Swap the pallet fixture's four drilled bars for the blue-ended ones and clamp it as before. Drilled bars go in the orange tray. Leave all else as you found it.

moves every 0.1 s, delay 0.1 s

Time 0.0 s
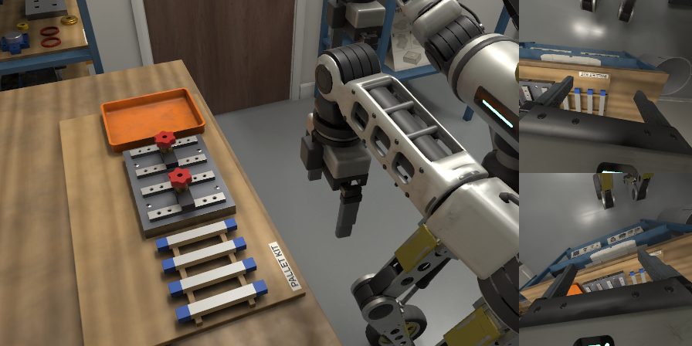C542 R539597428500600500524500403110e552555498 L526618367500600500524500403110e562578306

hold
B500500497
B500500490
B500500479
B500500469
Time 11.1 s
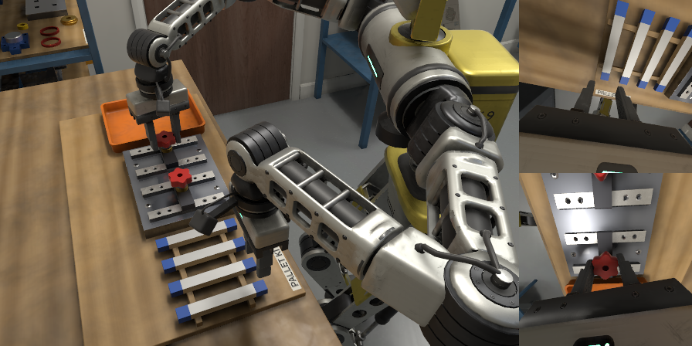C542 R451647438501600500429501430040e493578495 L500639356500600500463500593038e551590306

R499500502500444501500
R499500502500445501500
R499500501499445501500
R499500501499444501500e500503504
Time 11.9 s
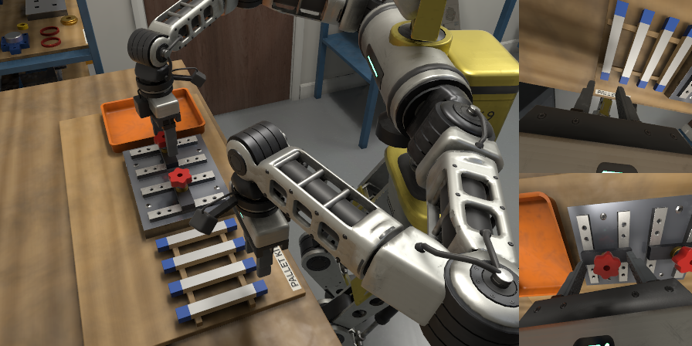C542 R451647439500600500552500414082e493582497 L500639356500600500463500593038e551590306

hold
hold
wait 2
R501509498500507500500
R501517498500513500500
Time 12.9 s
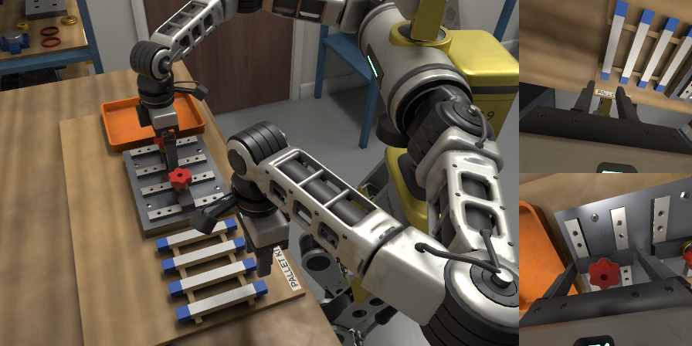C542 R451653438500600500539500408108e492585496 L500639356500600500463500593038e551590306

hold
R500500500500500500460
R500500500500500500460
R500500500500500500460
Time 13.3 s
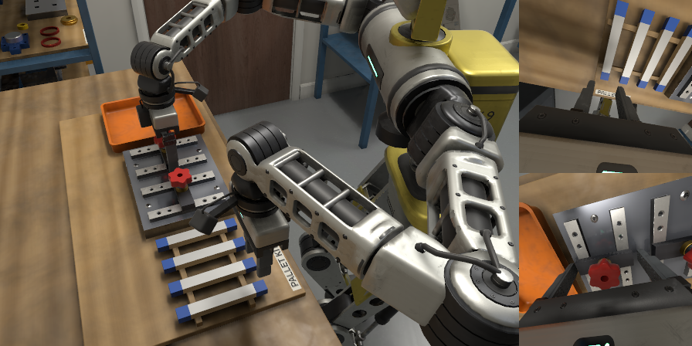C542 R451653438500600500538500408096e492585496 L500639356500600500463500593038e551590306

R500500499500500500490
R500500499500512500490
R500500499500534500490
R500500499500548500500
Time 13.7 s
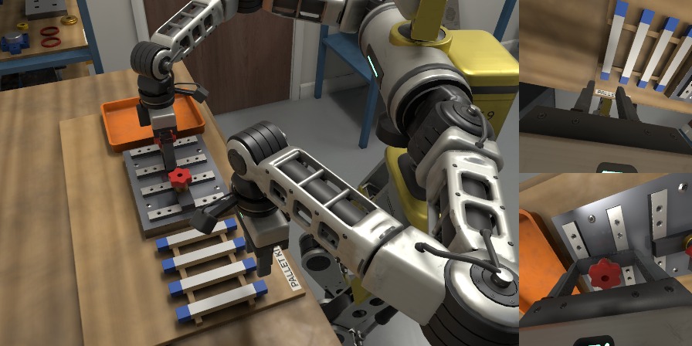C542 R451653438500600500525500403096e492585496 L500639356500600500463500593038e551590306

R500500499500553500500e501492496
R500500499500554500500
R500500499500553500500
R500500499500550500500
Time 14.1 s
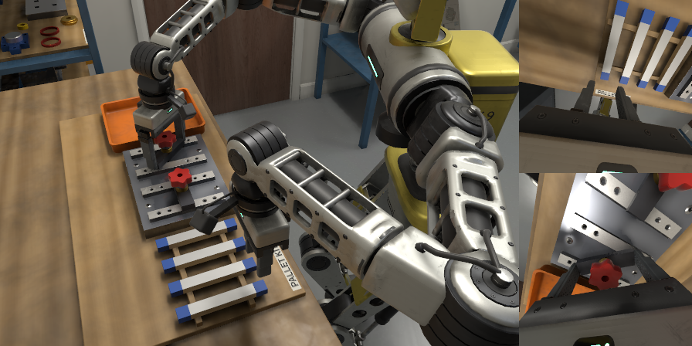C542 R451653438500600500448500415096e493582495 L500639356500600500463500593038e551590306

R500500500500545500500
R500502500499534500500
R500506500500519500500
R500506500500508500500
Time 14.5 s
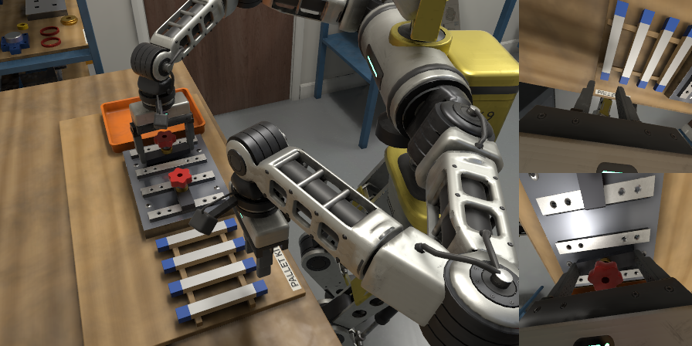C542 R451654438500600500409500458096e493581495 L500639356500600500463500593038e551590306

R500503499500503500500
R500500500500501500510
hold
hold
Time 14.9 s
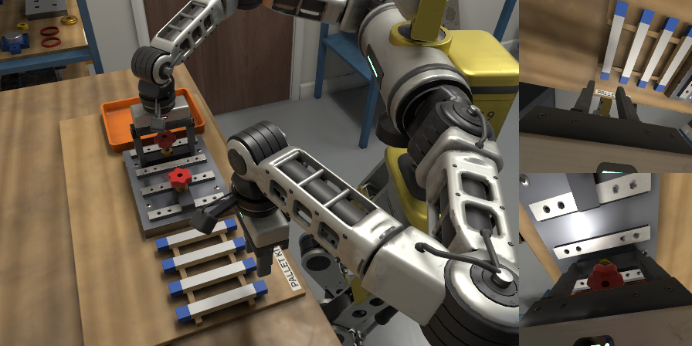C542 R451655438500600500407500462106e493582494 L500639356500600500463500593038e551590306

hold
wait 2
R500488500
R501474500500503500500e504484501
R500465500499517500500e505478500
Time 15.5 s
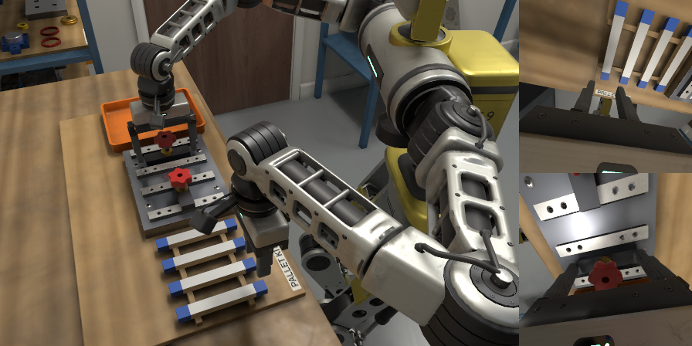C542 R451652438500600500407500463106e493581494 L500639356500600500463500593038e551590306

R501464498500533500460
R504474489500545500460
R509486478500551499461
R513492467500554499500
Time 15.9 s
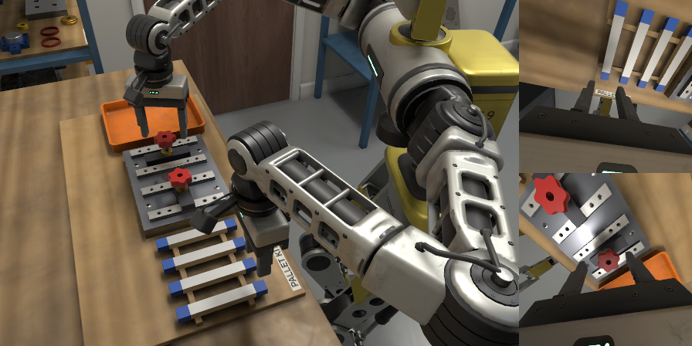C542 R452639435500600500401500515066e495572493 L500639356500600500463500593038e551590306

R516493460500555500500
R518495457500555500500e508489464
R517496458500553500500e510490463
R514499465500547500500e509494468
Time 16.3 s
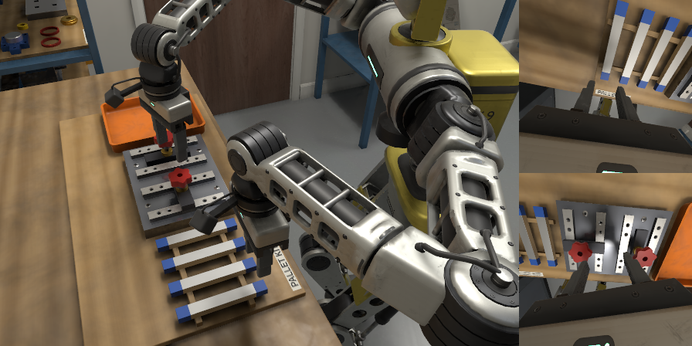C542 R459636418500600500444500583062e497567479 L500639356500600500463500593038e551590306

R511502473500539500500
R506505485500523500500
R502507495499508500500
hold
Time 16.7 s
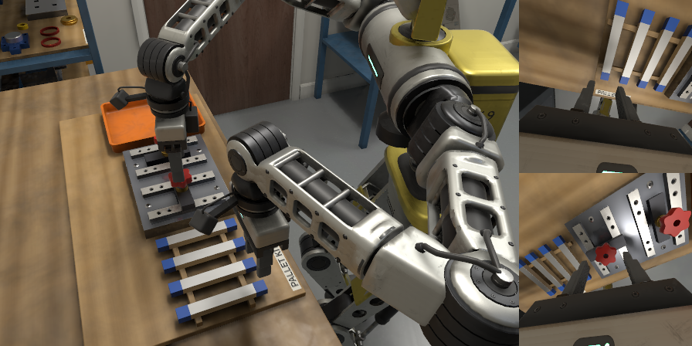C542 R463637408500600500487500599062e500566468 L500639356500600500463500593038e551590306

hold
R500500500
hold
R500502500
R500512500
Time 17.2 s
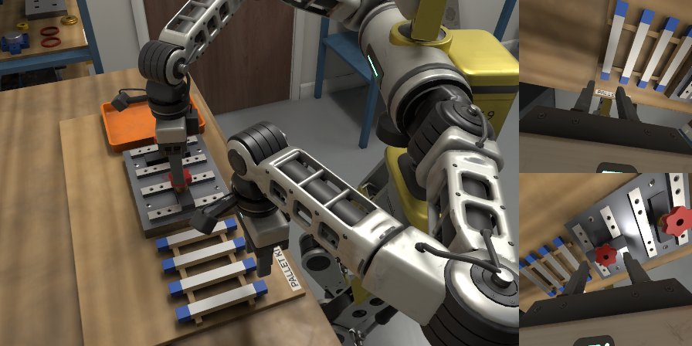C542 R463638408500600499487501599062e500567469 L500639356500600500463500593038e551590306

R500522500
R500521500
R500514500
R500507500
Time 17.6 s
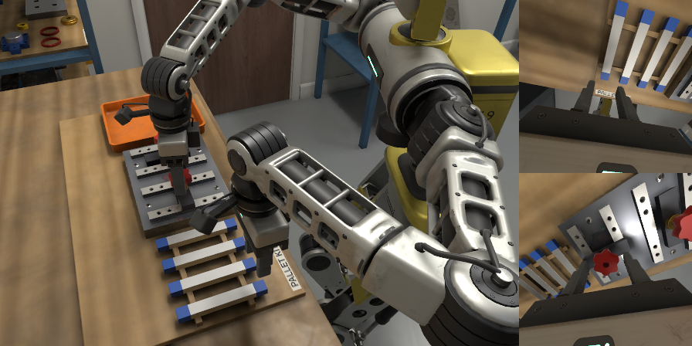C542 R463646408500600500487501599062e499570468 L500639356500600500463500593038e551590306

R500503500
hold
R500500500501500500460
R500499500501500500460
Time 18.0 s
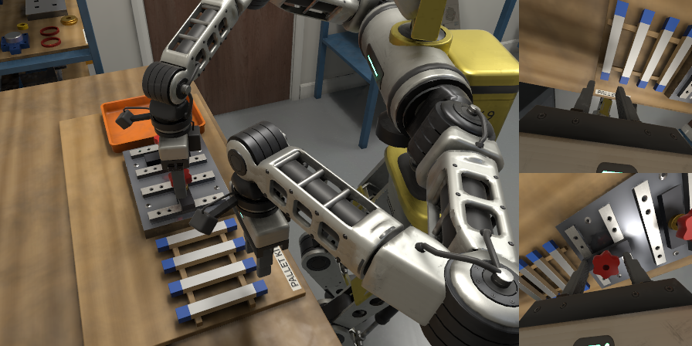C542 R463647408500600500487500599062e498571468 L500639356500600500463500593038e551590306

R500500500500500500460
hold
R500500500500500500460
R500499499500500500490
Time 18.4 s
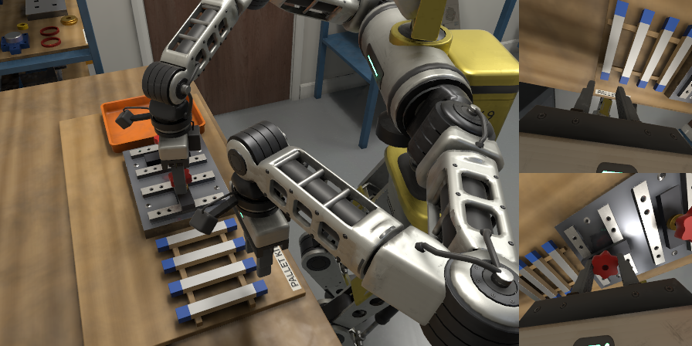C542 R463647408500600500487500599040e498571468 L500639356500600500463500593038e551590306

R500499499499498500490
R500499499500488500490
R500499499500475500500
R500499499500460500500
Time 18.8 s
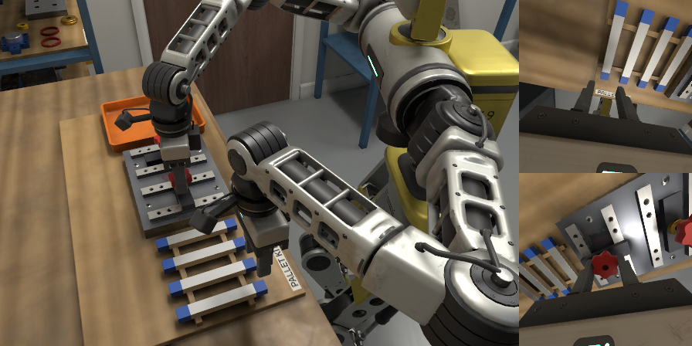C542 R463647408500600500476500597040e498571468 L500639356500600500463500593038e551590306

R500500499500448500500
R500500499500444500500
R500500499500444500500
R500500499500444500500
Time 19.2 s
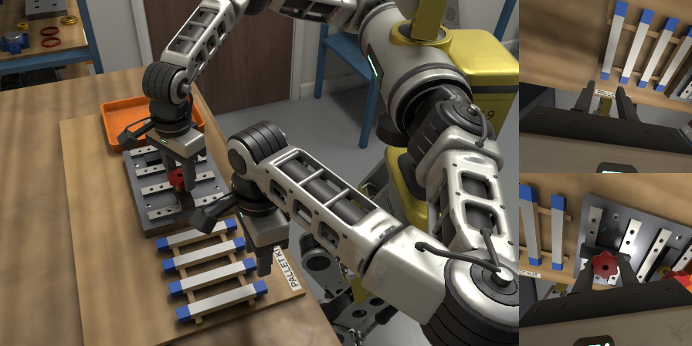C542 R463647408500600500417500555040e497574470 L500639356500600500463500593038e551590306

R501500498500443500500
R501500498500443500500
R501500498500444500500
R501500498500444500500
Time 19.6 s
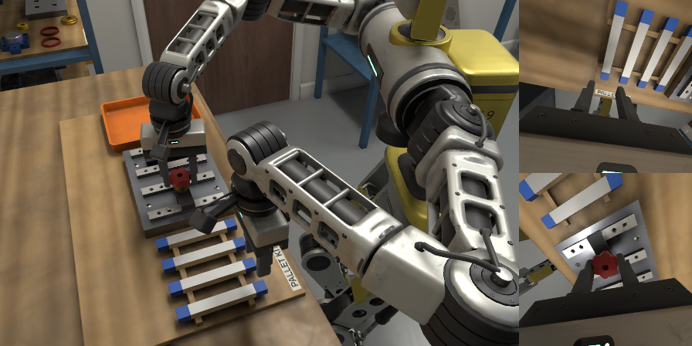C542 R463647408500600500406500465040e495579472 L500639356500600500463500593038e551590306

R501500498500444500500
R501500499500444500500
R502500499500443500500e499503501
R502500499500443500500
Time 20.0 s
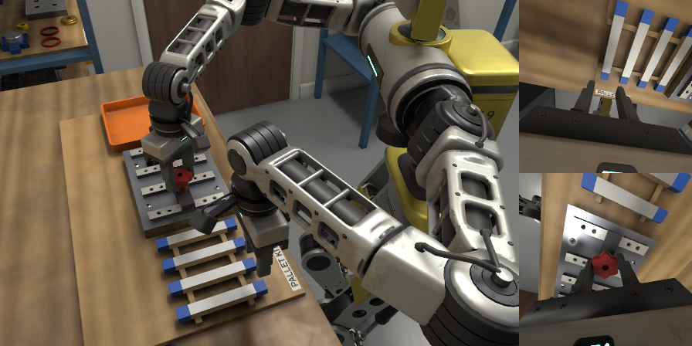C542 R463647408500600500454500411040e494581473 L500639356500600500463500593038e551590306

R502500499500444500500
R502500499500444500500
R502500499500447500540
R502500500500467500540
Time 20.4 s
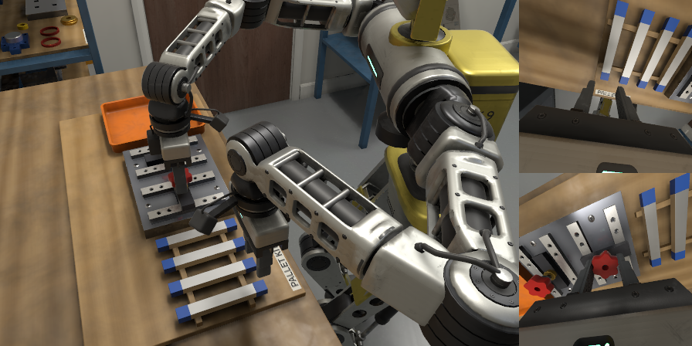C542 R463647408500600500535500406041e494583473 L500639356500600500463500593038e551590306

R501501501500488500540
R499501501500498500527
R500500500
hold
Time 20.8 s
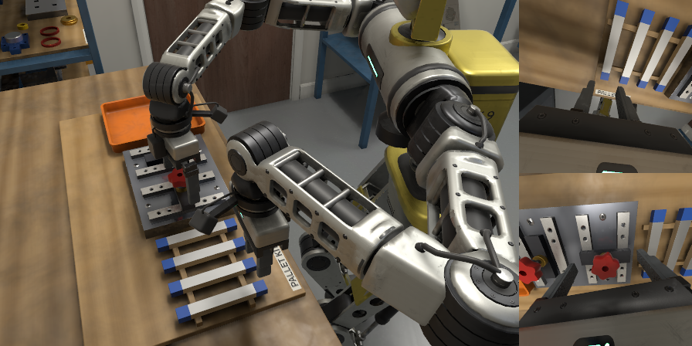C542 R463647408500600500552500415108e493584474 L500639356500600500463500593038e551590306

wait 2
R500509500500507500500
R500516500500513500500
R500515500500512500500
R500509500500507500500
